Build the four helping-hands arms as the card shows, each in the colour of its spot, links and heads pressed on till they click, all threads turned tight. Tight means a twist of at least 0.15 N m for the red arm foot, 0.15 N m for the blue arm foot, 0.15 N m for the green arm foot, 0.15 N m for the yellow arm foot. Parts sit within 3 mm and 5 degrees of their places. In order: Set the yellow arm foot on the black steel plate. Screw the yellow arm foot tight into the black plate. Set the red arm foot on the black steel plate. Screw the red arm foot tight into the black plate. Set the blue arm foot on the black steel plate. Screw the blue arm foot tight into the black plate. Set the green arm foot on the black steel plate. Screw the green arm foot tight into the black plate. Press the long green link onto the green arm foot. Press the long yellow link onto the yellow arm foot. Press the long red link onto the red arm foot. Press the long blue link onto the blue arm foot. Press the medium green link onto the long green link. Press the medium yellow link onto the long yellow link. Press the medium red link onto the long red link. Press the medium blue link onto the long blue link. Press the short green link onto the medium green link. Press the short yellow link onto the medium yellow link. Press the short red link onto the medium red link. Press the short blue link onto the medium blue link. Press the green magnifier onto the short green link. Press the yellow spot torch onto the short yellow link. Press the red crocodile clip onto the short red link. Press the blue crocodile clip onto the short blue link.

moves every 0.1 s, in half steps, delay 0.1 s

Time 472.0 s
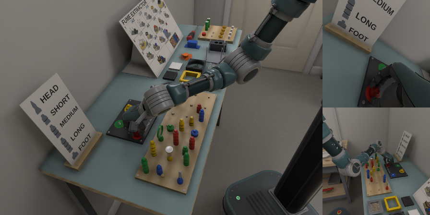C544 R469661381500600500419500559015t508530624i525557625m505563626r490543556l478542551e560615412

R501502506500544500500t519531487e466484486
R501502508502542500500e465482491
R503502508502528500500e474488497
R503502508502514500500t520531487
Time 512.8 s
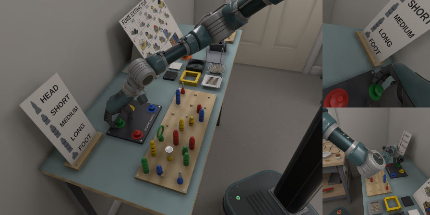C544 R455660392500600500403500475038t515521624i524572625m507576626r490540565l478539559e547597445

R493498554m499495499
R485500557m498492498
R468500528m499491498
R454500494500502500500i499494499m500498499
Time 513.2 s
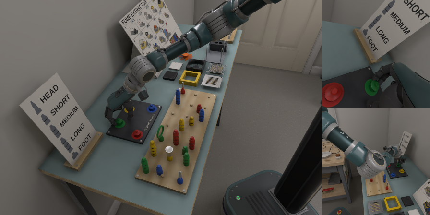C544 R452661401500600500403500475036t515521624i524574625m506571625r490540566l478539560e546594448

R466498463m500501500
R491498459m500502501
R509498463
R517496462t505503500
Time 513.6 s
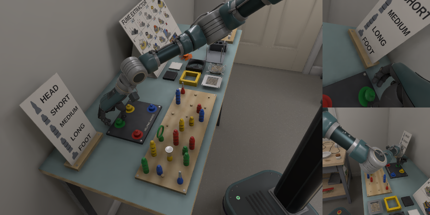C544 R448661396500600501403500476039t510517624i524572625m506572625r490540566l478539560e543595442

R538498471t506506500i500501501
R556498489t505506500
R544500522t501502500
R513496544t499500500e508484535
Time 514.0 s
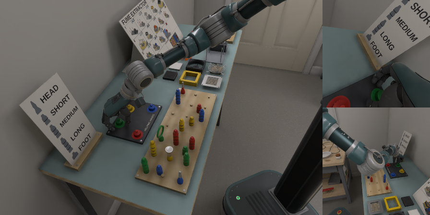C544 R455661391500600500403500476035t517522624i524573626m506572626r490540566l478539560e547597445

R491498557
R483500558t499499500m499493498
R468500526m499492498
R455500490i498494499m500498499
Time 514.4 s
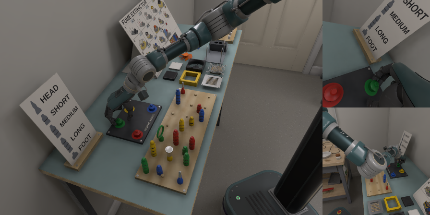C544 R453660401500600500403500476038t515522624i525576626m506572625r490540566l478539560e546594448

R466498463m500501500
R491498461i500499500
R509498463
R517498460
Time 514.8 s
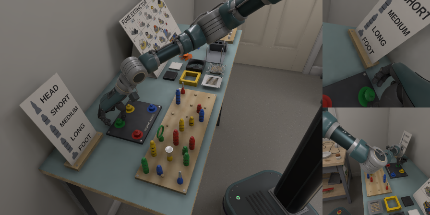C544 R448661396500600501403500476039t510517624i523572626m506572625r490540566l478539560e542595442

R538498469t506506500
R556498489t505507500
R544498522t501502500
R514498546t499500500
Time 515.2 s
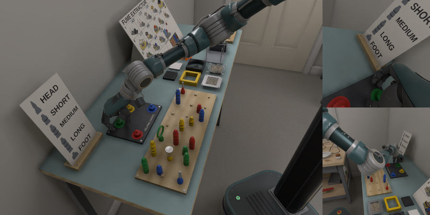C544 R455661391500600500403500476035t516523625i524572626m506572625r490540566l478539560e547597446

R491498557
R483500558t499499500m498493499
R468500526i499498499m499492499
R455500492i498494499m500497500
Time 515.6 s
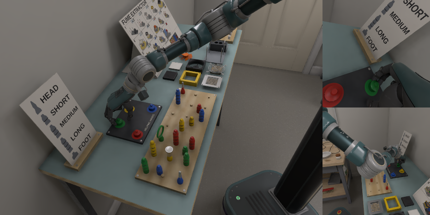C544 R453660401500600500403500476038t515522624i525576626m506573625r490540566l478539560e546594448

R466498463m501500500
R491498461i500499500m500501500
R509498461i500501500m500501500
R517498460t505503500
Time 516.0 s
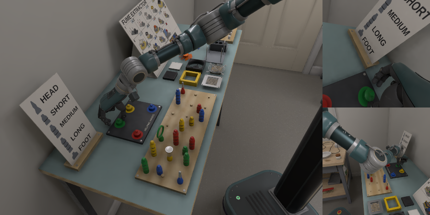C544 R448661396500600501403500476039t510518624i523571625m506572625r490540566l478539560e542595442

R538498471t507505500
R556498489t506506499
R544498520t501502500e525494541
R515498544t499500500
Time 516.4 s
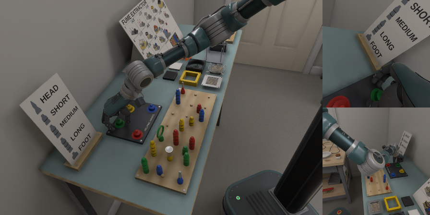C544 R455661391500600500403500476035t517522624i523572625m506572625r490540566l478539560e547596446

R491500557
R483502558m498493498
R468500528m499492498
R454498494i499494500m500498500
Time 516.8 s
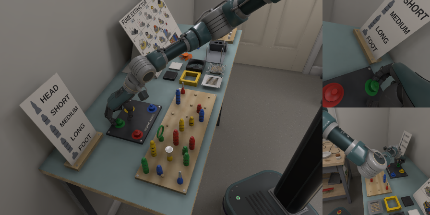C544 R453661401500600500403500475038t516522624i524576626m506572625r490540566l478539560e546593449

R463496477
Ri500499500m500501500
Rm500501500
Ri500501500
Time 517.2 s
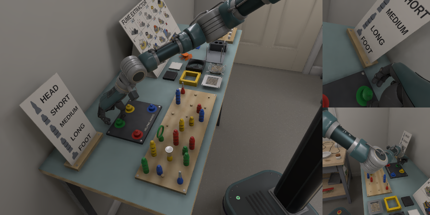C544 R447660398500600500403500476036t514520624i524572626m506572625r490540566l478539560e542593444

hold
hold
hold
hold
R502498498
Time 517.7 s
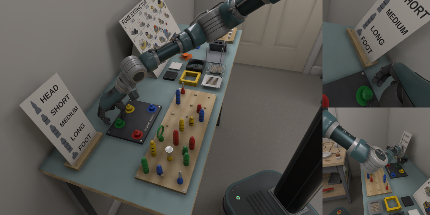C544 R447660399500600500403500476037t515521624i524572626m506572625r490540566l478539560e542593444

hold
Rt501502500
hold
R503498490
R507498477
R511498463
R512498457t504503500
R525498461t507505500
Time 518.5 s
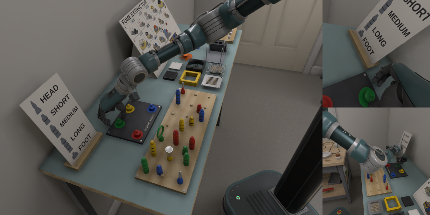C544 R448660395500600500403500476040t510517625i524572626m506572625r490540566l478539560e542595442

R549498476t507508499
R554498505t503504499
R530498536t499500500
R500498550t498498500
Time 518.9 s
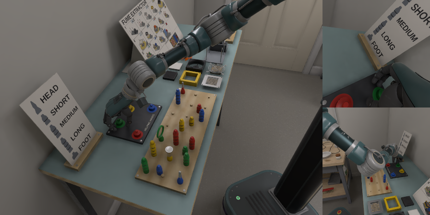C544 R456660392500600500403500476035t517524624i524572626m507574626r490540566l478539560e547596446

R486500561
R477500541m499492498
R458500511i499495499m499495499
R459498475i499495499m500499500
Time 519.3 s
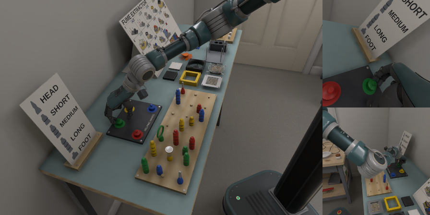C544 R452660401500600500403500476036t515522624i524574626m506572625r490540566l478539560e545594447

R479498459i500499499
R501498460
R511498459i500501500m500501500
R527498463t506504500
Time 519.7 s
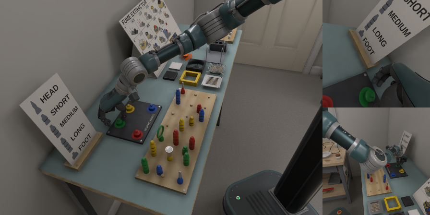C544 R448660395500600500403500476040t510517624i524572625m506572625r490540566l478539560e542595441

R549498476t506507500
R552498505
R530498534t500501500
R502498551t499499500
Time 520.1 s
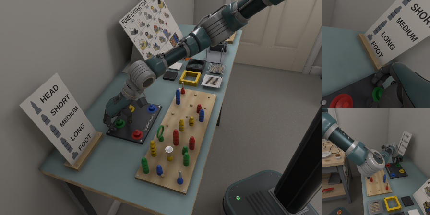C544 R456660392500600500403500476036t516523624i524572625m507574626r490540566l478539560e547596446

R488500561m499496499e494476528
R476500543m499491498
R458498511i499495500
R459498475i499495500m500499500
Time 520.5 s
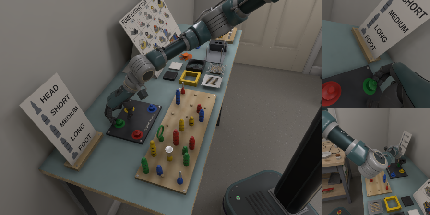C544 R452660401500600500403500476036t515521624i524574625m506572625r490540566l478539560e545593448

R479498459i500499500
R501500460
R511498461m500501500
R525498465t505505500
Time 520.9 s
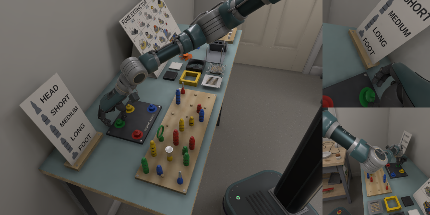C544 R448661395500600501403500476041t510516624i524572625m506572625r490540566l478539560e542594442

R549498478t506507500
R554498505t502504500
R530496534t500501500
R500496550t499499500
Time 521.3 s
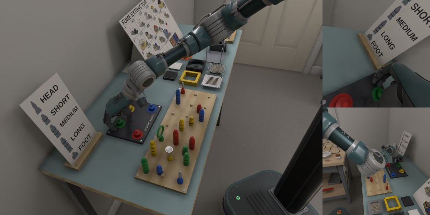C544 R456660392500600500403500476036t516522624i524572625m507574625r490540566l478539560e547596447

R488500561m499495499
R477500541m498491499
R459500509m499495499
R457498474i499495500m500499500
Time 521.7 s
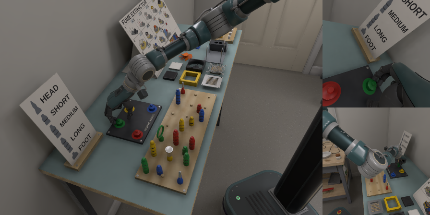C544 R452660401500600500403500476036t515521624i524574625m506571625r490540566l478539560e545593447

R479498459i500499500m500501500
R503500460
R511498461m500501500
R527498465t506505500
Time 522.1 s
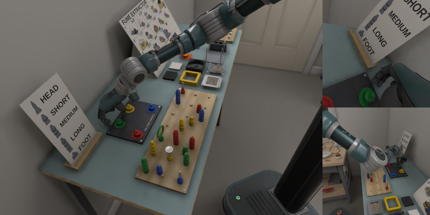C544 R448660395500600501403500476041t510516624i524572625m506572625r490540566l478539560e542595442

R549498476t506507500
R554498505
R530498534t500501500
R500498550t499499500
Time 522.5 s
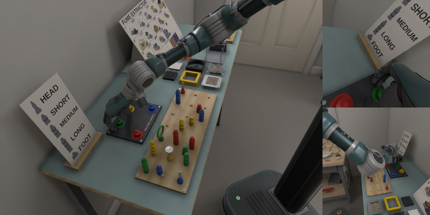C544 R456660392500600500403500476036t516522624i524572625m506574626r490540566l478539560e547596446

R488500561
R476500543m499492498
R458500511m500495499
R456498482i498495499m500499500
